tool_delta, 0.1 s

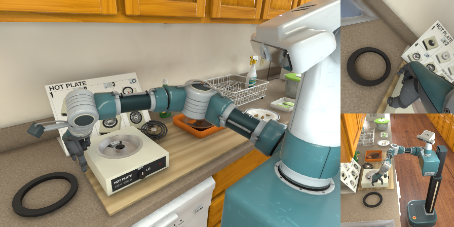R -281 385 517, 6 100 -3, -68 6 73, 46, tips 15 5 124, 14 89 126, 6 43 74, -10 41 66, -22 40 59. Base. Camera 493, 0 40 92, 100 0 0

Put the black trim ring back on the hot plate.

R525495511501500482501t500500500i500500500m500500499r500500500l500500500 B500500500
